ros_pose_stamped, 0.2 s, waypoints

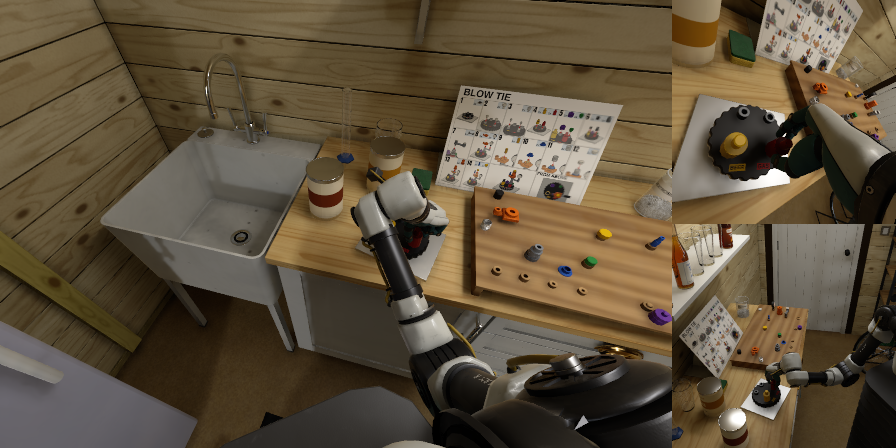R 432 -384 986, 0 0 -100, 22 -97 0, 26, tips 15 25 124, 24 66 126, 6 67 125, -9 40 58, -22 40 52. Base. Head -21 48. Camera 67 -31 1548, 62 -24 -75, -36 -93 0
pose: {position: {x: 0.4322, y: -0.3844, z: 0.9858}, orientation: {x: -0.994, y: -0.112, z: 0.000, w: 0.001}}
gripper: {position: 0.0262}
thumb: {thumb_x: 0.0155, thumb_y: 0.0255, thumb_z: 0.1243}
index: {index_x: 0.0241, index_y: 0.0661, index_z: 0.1255}
middle: {middle_x: 0.0057, middle_y: 0.0672, middle_z: 0.1254}
ring: {ring_x: -0.0093, ring_y: 0.0401, ring_z: 0.0575}
little: {little_x: -0.0217, little_y: 0.0402, little_z: 0.0521}
base: {forward: 0.0000, left: 0.0000, turn_left: 0.000}
head: {pan: -0.367, tilt: 0.839}

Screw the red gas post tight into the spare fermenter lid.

pose: {position: {x: 0.4304, y: -0.3857, z: 0.9863}, orientation: {x: -0.939, y: -0.345, z: 0.000, w: 0.001}}
gripper: {position: 0.0356}
thumb: {thumb_x: 0.0154, thumb_y: 0.0205, thumb_z: 0.1243}
index: {index_x: 0.0241, index_y: 0.0721, index_z: 0.1255}
middle: {middle_x: 0.0057, middle_y: 0.0714, middle_z: 0.1253}
ring: {ring_x: -0.0093, ring_y: 0.0401, ring_z: 0.0605}
little: {little_x: -0.0217, little_y: 0.0402, little_z: 0.0540}
base: {forward: 0.0001, left: 0.0000, turn_left: 0.000}
